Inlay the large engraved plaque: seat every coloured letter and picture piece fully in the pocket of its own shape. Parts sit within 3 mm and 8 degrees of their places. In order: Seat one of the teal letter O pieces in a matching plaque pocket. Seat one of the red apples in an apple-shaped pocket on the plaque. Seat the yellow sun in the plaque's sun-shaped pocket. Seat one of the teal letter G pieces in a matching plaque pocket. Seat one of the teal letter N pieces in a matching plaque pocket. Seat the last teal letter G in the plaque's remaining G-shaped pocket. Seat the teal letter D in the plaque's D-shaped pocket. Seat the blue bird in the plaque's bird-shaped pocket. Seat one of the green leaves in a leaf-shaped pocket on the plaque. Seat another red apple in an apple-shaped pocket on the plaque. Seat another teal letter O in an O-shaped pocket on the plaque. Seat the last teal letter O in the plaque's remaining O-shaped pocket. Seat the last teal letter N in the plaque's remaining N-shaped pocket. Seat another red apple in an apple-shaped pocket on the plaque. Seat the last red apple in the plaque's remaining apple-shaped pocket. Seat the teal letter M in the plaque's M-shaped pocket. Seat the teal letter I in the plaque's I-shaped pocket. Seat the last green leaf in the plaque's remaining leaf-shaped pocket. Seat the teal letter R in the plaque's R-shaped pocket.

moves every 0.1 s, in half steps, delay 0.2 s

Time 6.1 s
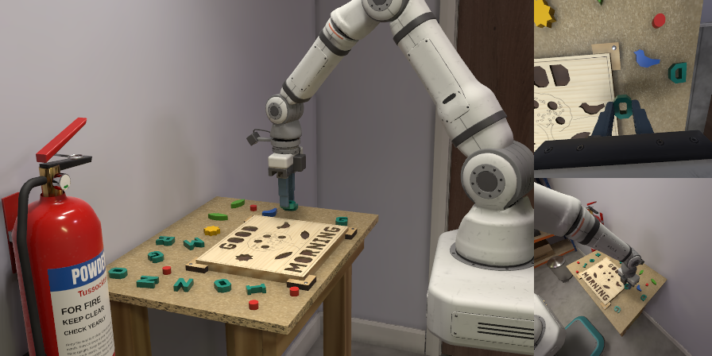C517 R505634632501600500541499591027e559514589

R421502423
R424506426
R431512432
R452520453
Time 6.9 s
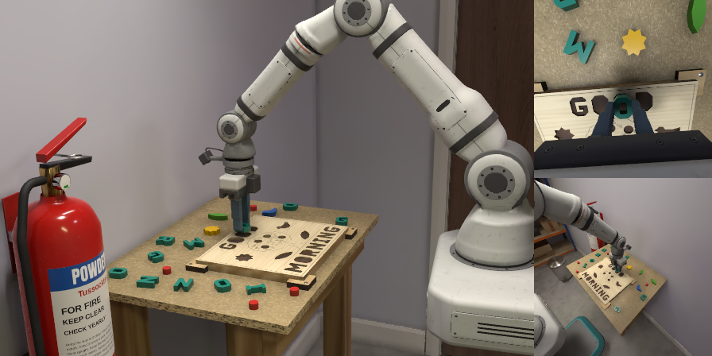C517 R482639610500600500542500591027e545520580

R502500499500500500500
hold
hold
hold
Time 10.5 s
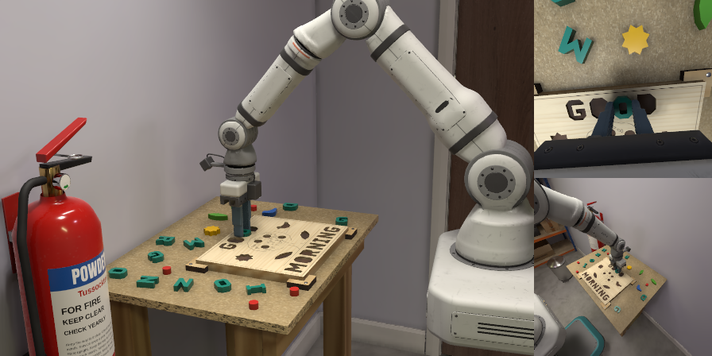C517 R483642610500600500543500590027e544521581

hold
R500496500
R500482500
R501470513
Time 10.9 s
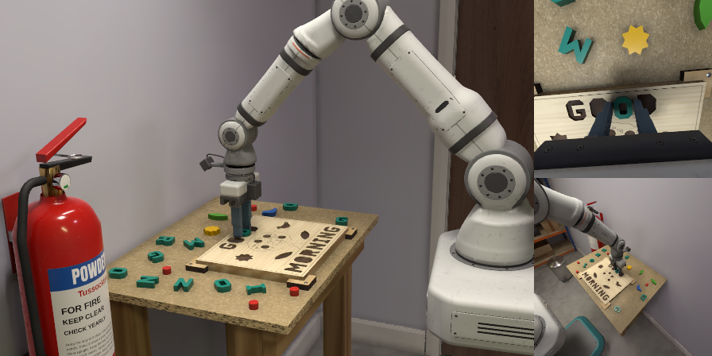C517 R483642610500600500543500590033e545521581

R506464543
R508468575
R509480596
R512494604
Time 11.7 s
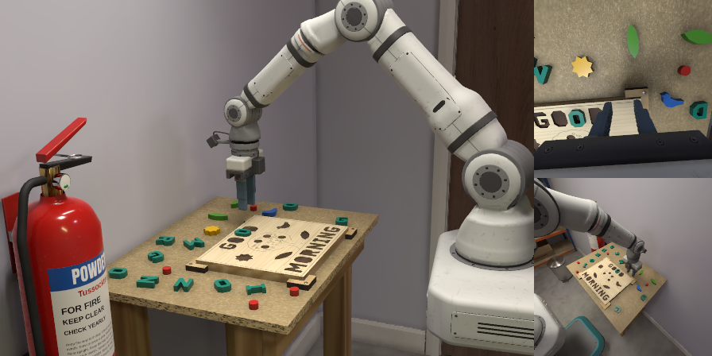C517 R486634637500600499542501591033e548523591

R511508602
R509516587
R506524559
R504524529
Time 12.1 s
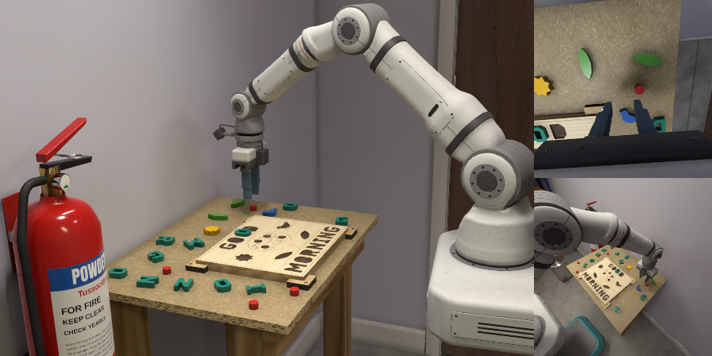C517 R488635658500600499542501591033e548531603

R502514510
hold
hold
hold
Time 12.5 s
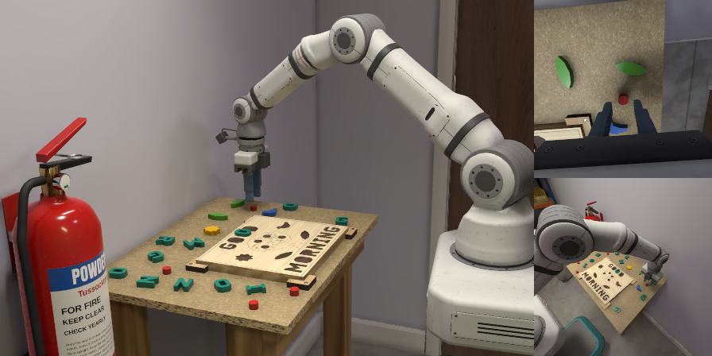C517 R489639664500600500542500591033e547536608

R498510501500500500496
R498524501
R498532501
R500528500
R502518499
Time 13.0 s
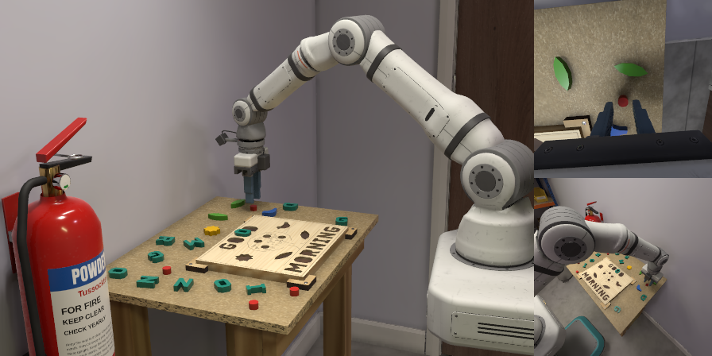C517 R488642664500600500542500591029e546538609

hold
R500500500
hold
R500500500500500500471
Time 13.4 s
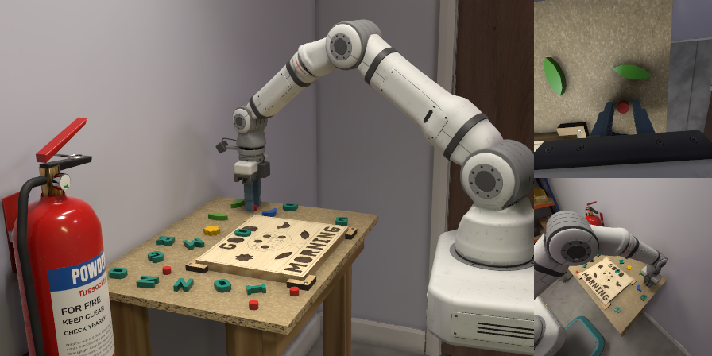C517 R488646664500600500542500591029e545539610

hold
hold
hold
hold
hold
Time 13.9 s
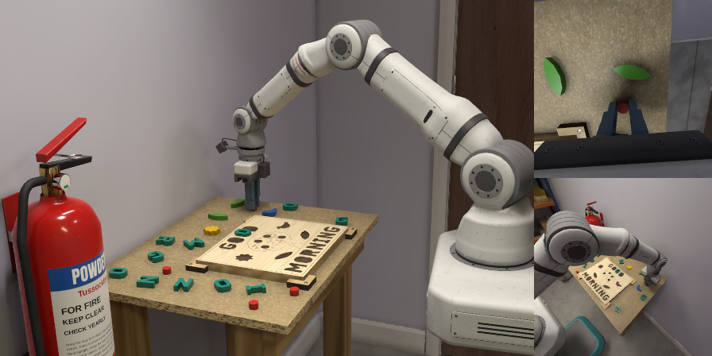C517 R488646664500600500542500591017e545539610

R500496500
R500484500
R500468496
R503452477
R507446451
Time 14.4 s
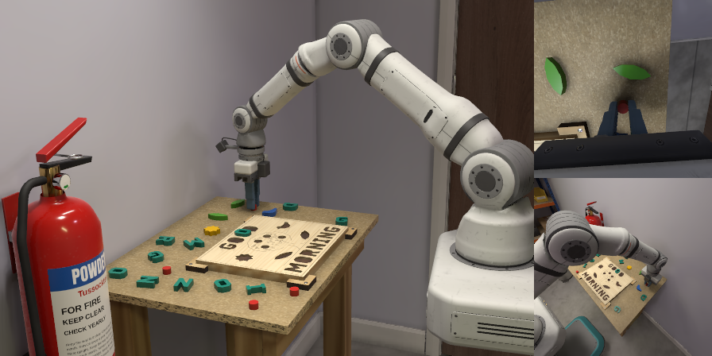C517 R488645664500600500542500591016e546539609

R511458424
R513478405
R515494398
R514498396
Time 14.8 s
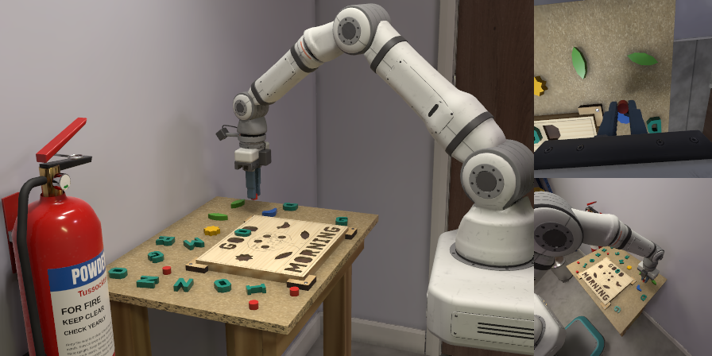C517 R490635653500600500543500591016e550526599

R514498396
R514498396
R515498398
R515500398
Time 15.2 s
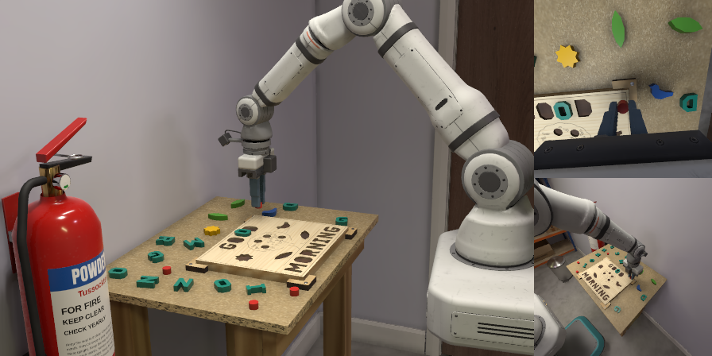C517 R492634634500600500543500590016e552520591

R514506402
R513512414
R509522444
R503526472
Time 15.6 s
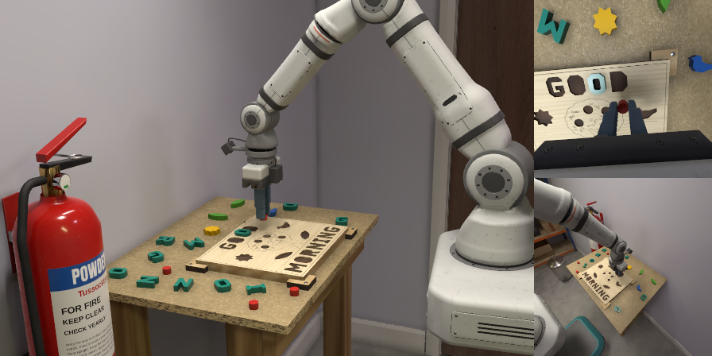C517 R496635611500600500543500591016e555513578

R501520491
hold
hold
hold
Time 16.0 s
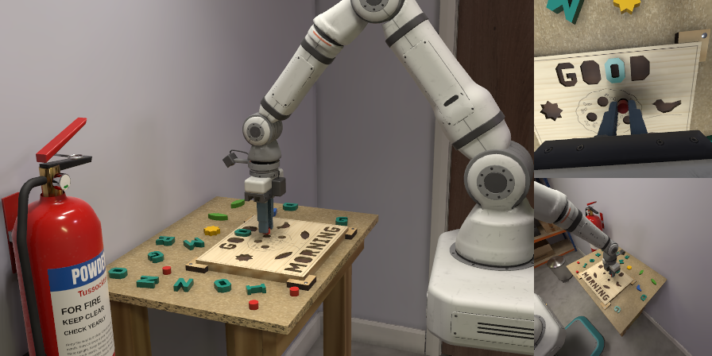C517 R496640605500600500543500591016e553514577

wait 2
R500500500
R501502502
R501506502
R500510500
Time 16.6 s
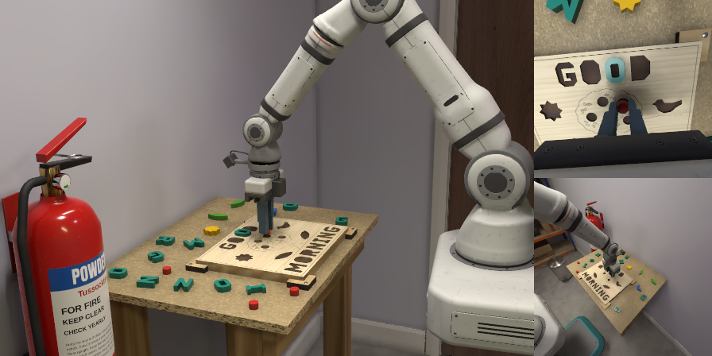C517 R496639605500600500543500591016e553514578

R500510500
R500506500
hold
hold
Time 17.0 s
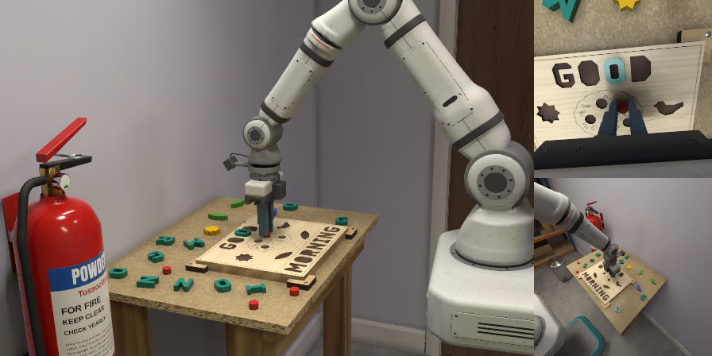C517 R496641605500600500543500591016e552514578

hold
R502502499
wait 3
R500500500
R498500501
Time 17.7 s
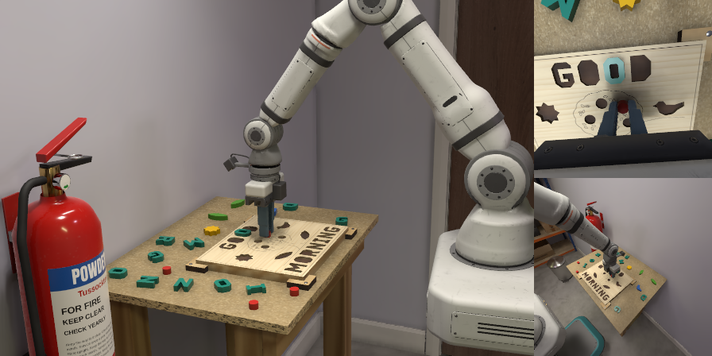C517 R497641605500600500543500591016e552514578

hold
R500500500
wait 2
R500500500
R500504500
R500506500
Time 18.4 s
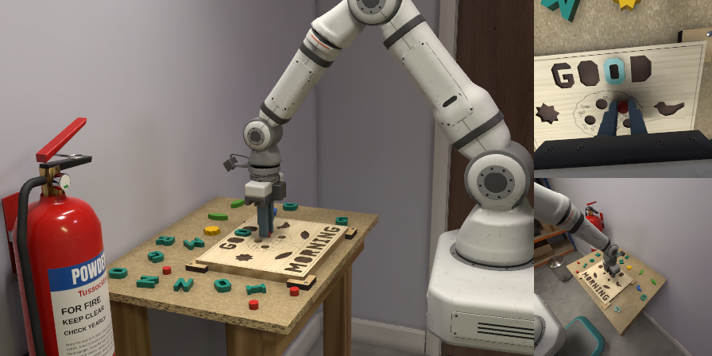C517 R496641605500600500543500591016e552514578

R500506500
hold
hold
R500502500500500500527
hold
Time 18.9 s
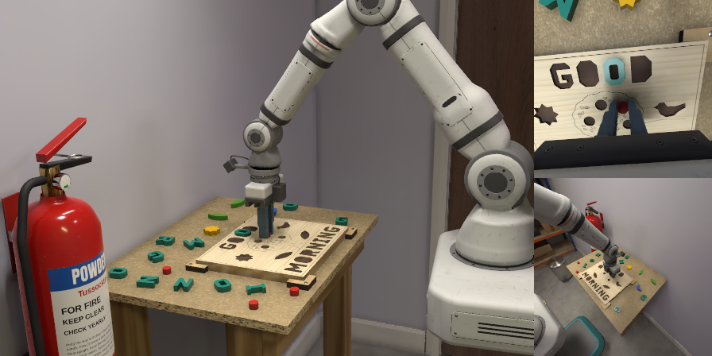C517 R496642605500600500543500590016e552515578

hold
hold
hold
hold
hold
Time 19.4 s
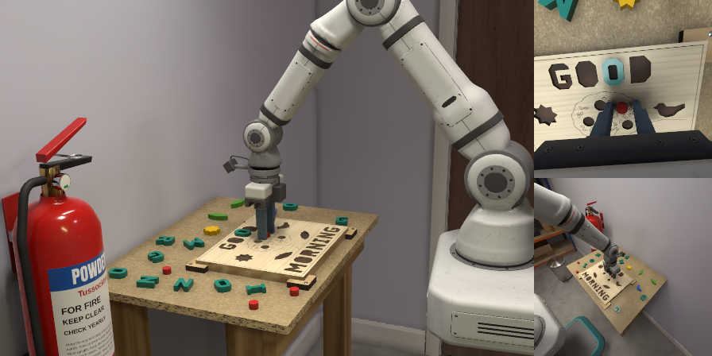C517 R496642605500600500543500591039e552515578

hold
R500496500
R500484500
R493470503
R472460516500502500500
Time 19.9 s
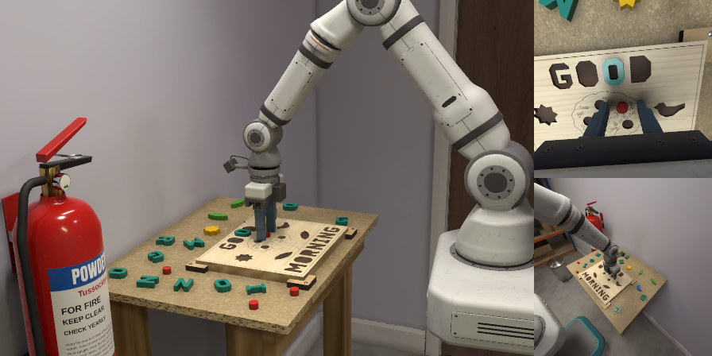C517 R496641605500600500543500591043e552514578

R449462533500506500500
R428478546500508500500
R419492550500508500500
R416500552500508500500
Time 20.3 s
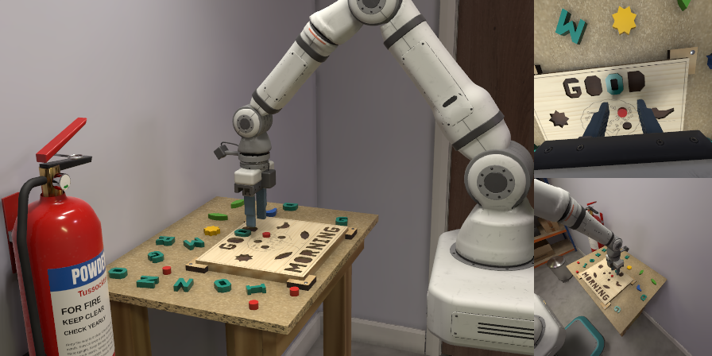C517 R487634611500600500546500589043e550516580

R416502552500508500500
R421508549500508500500
R435514541501506502500
R457520527501504502500
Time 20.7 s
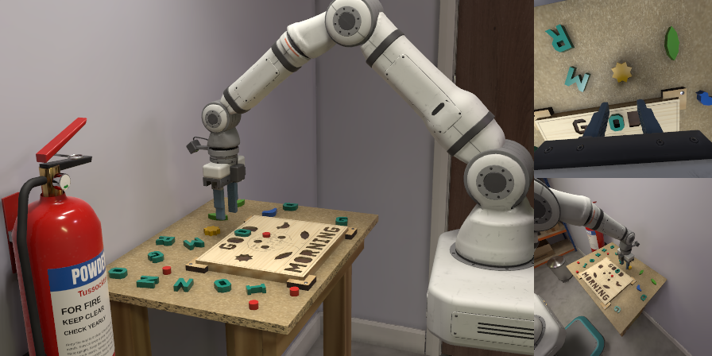C517 R472634620501600499550500587043e542525584

R480520513
R492512506
R498504501
hold
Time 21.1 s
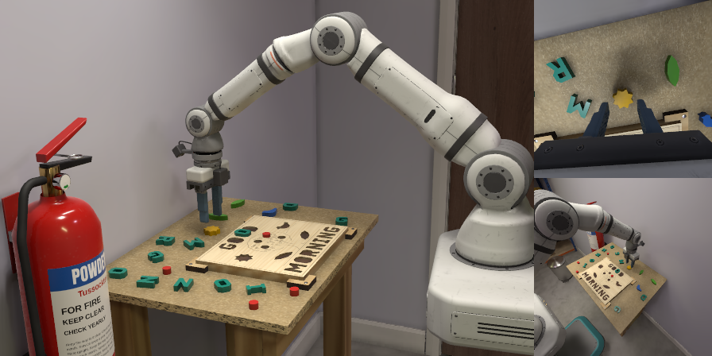C517 R464638625501600499552500585043e535534589

hold
R502512499500500500505
R504526498
R504536498
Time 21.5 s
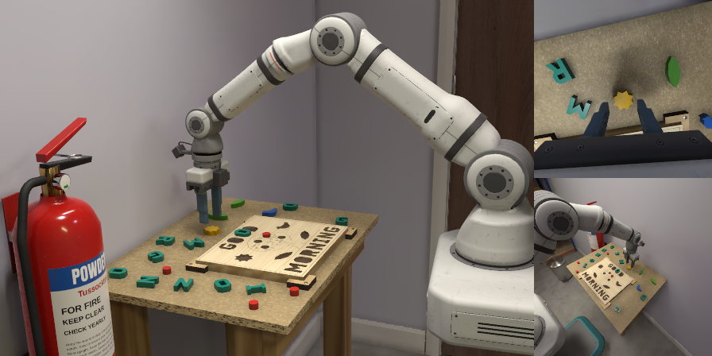C517 R464638625500600500552500585043e535534589

R502534499
R500522500
hold
hold
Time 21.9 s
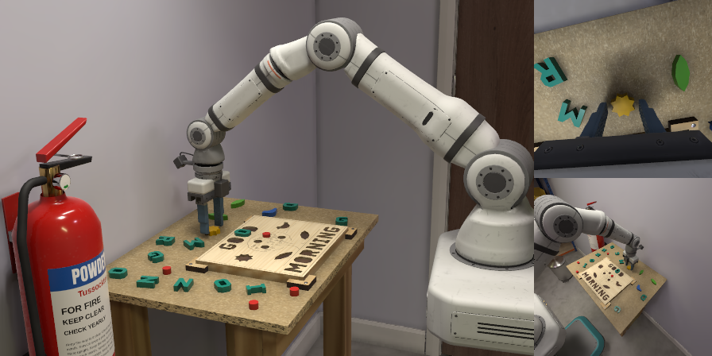C517 R464646625500600499552500585048e533537590

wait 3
R500498500500500500460
R500498500500500500460
R500500500500500500460
R502500499500500500460
R502500499500500500490
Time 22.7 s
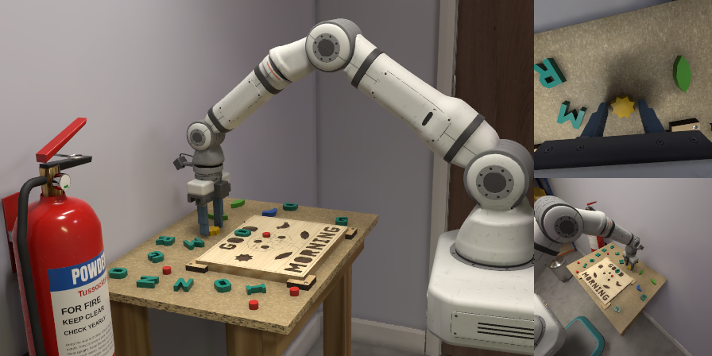C517 R464645625500600500552500585038e533537590

R500500500500500500490
R500492500500500500490
R500476500
R507458486500496500500
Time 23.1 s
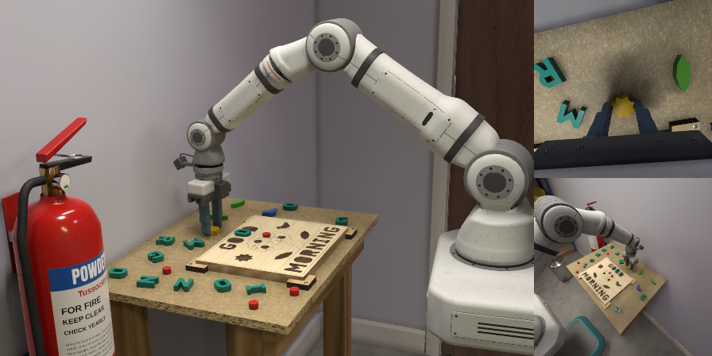C517 R464645625500600500552500585036e533537590

R516444461500488500500
R527450432500480500500
R536470412500474500500
R540490402499472498500
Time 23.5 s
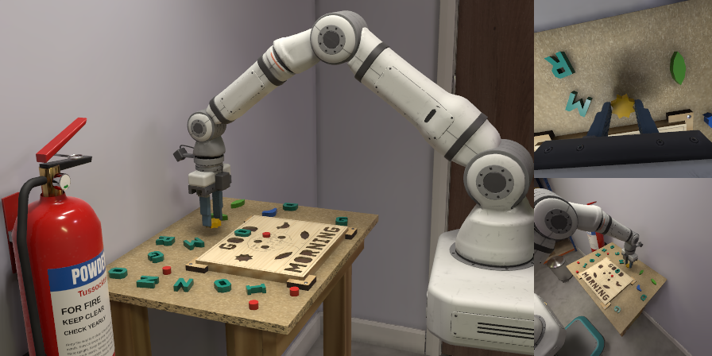C517 R466638622500600500549500587036e536532587

R541496397499470498500
R541498397500470500500
R543498399498470501500
R542502401498470501500
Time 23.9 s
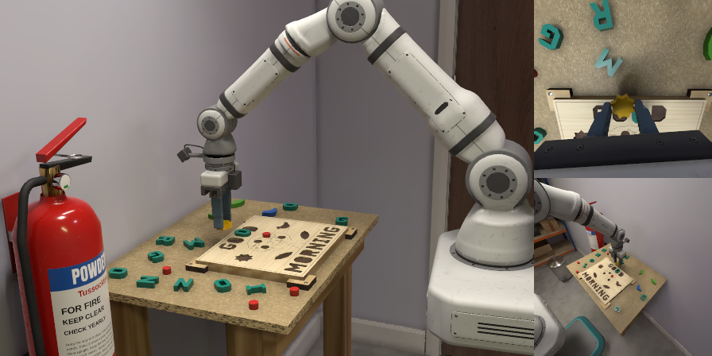C517 R473634603500600500531500595036e543521576

R538508405499472498500
R531516426499478498500
R519526457
R508524483498496501500
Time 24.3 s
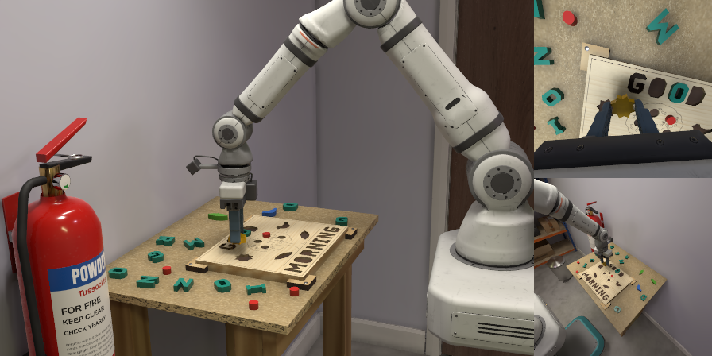C517 R482635582500600500510500599036e548514566

hold
hold
R500498500
hold
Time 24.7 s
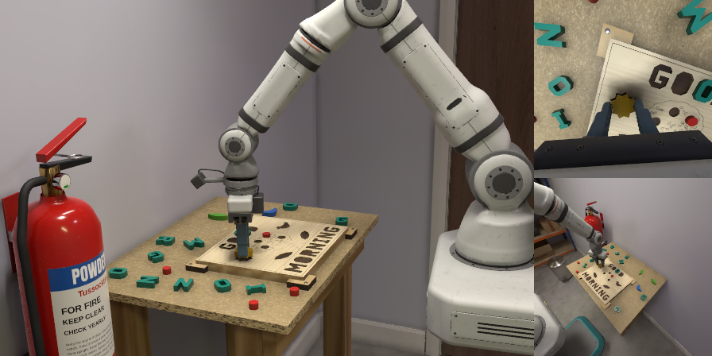C517 R484639576500600499505501600036e547515564

hold
R501502497
R501506497
R500510500
R500512500
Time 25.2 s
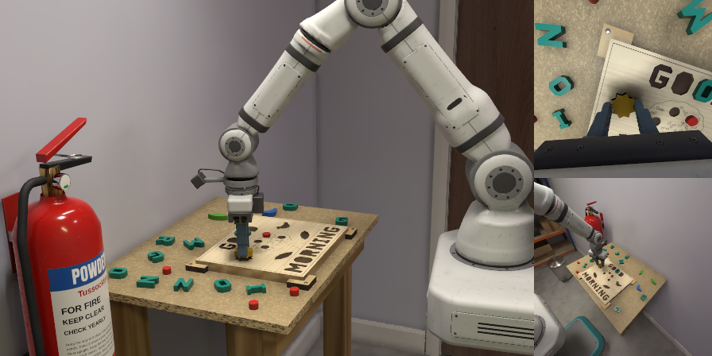C517 R484640576500600499505501600036e547515564

R500512500
R502508499
hold
hold
